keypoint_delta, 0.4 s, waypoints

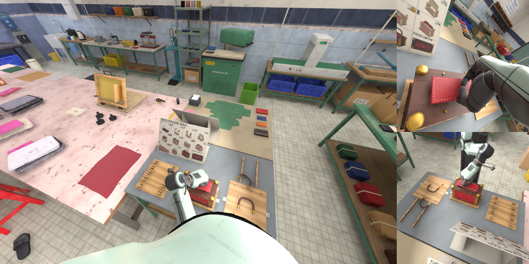R 4 783 331, 7 100 -2, 80 -4 60, 0, tips 22 43 128, 25 65 131, 8 54 76, -14 51 68. Base. Head 23 46. Camera 940, 0 72 70, 100 0 0

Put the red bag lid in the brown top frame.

R500507500501500494508499499t500506498i501494497m500499500r500500500 B500500500
